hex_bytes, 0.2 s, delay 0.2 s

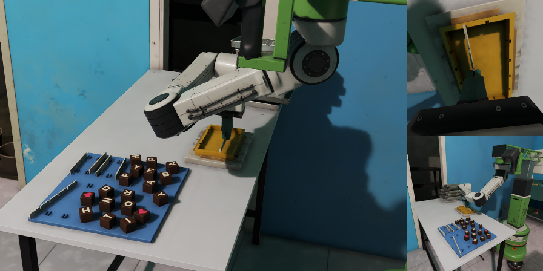R 101 754 1527, 1 100 3, -97 0 25, 1. Base. Camera 811, 2 45 90, 100 -4 0

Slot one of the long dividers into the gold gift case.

80080083E800826802FF9800800800
